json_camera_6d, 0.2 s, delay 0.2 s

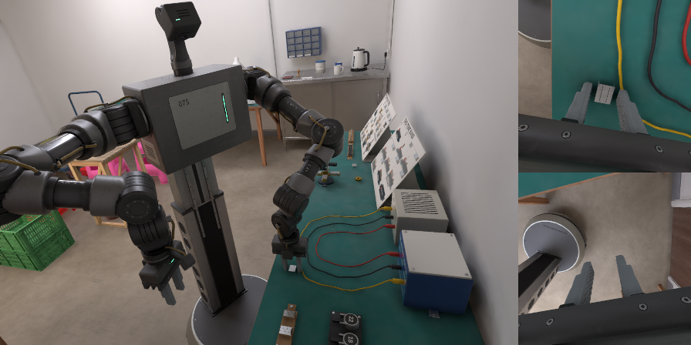R -205 293 721, 14 88 46, -27 48 -83, 33. L 114 323 1011, 14 88 46, 94 3 -33, 37. Base. Camera 780, -13 -88 -46
{"right": {"position": [-0.205, 0.293, 0.721], "rotation": [0.955, 0.009, -0.298, -0.265, 0.483, -0.835], "gripper": 0.033}, "left": {"position": [0.114, 0.323, 1.011], "rotation": [0.301, -0.482, 0.823, 0.944, 0.025, -0.330], "gripper": 0.037}, "base": [0.000, 0.000, 0.000]}

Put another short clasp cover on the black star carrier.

{"right": {"position": [-0.204, 0.293, 0.721], "rotation": [0.955, 0.009, -0.298, -0.265, 0.483, -0.835], "gripper": 0.033}, "left": {"position": [0.114, 0.323, 1.011], "rotation": [0.300, -0.482, 0.823, 0.944, 0.025, -0.330], "gripper": 0.000}, "base": [0.000, 0.000, 0.000]}
